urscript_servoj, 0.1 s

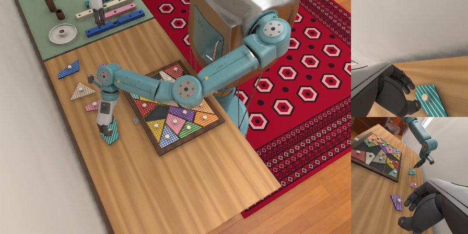R joints 66 78 -55 105 110 -67 -44, 448 -339 182, 0 0 -100, 42 91 0, 25, tips 15 27 124, 21 67 125, 4 66 125. L joints 78 2 -78 58 31 -96 102, 620 87 67, 0 0 -100, -64 -77 0, 25, tips 15 -26 124, 21 -67 125, 4 -67 125. Torso joints 286. Base. Camera 614 622 986, -22 -42 -88, -87 49 -1
servoj([1.1585, 1.3604, -0.9583, 1.8327, 1.9140, -1.1747, -0.7693]) # right
rq_move(190) # right
set_thumb([0.015, 0.027, 0.124]) # right
set_index([0.021, 0.067, 0.125]) # right
set_middle([0.004, 0.066, 0.125]) # right
servoj([1.3532, 0.0435, -1.3639, 1.0123, 0.5406, -1.6840, 1.7862]) # left
rq_move(187) # left
set_thumb([0.015, -0.026, 0.124]) # left
set_index([0.021, -0.067, 0.125]) # left
set_middle([0.004, -0.067, 0.125]) # left
set_torso([0.286])
set_base([0.000, 0.000, 0.0000])

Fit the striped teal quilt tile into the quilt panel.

servoj([1.1587, 1.3607, -0.9582, 1.8341, 1.9139, -1.1745, -0.7682]) # right
rq_move(189) # right
set_middle([0.004, 0.067, 0.125]) # right
servoj([1.3137, -0.0109, -1.3775, 0.8870, 0.5068, -1.5924, 1.7823]) # left
rq_move(192) # left
set_thumb([0.015, -0.028, 0.124]) # left
set_index([0.021, -0.064, 0.125]) # left
set_middle([0.004, -0.064, 0.125]) # left
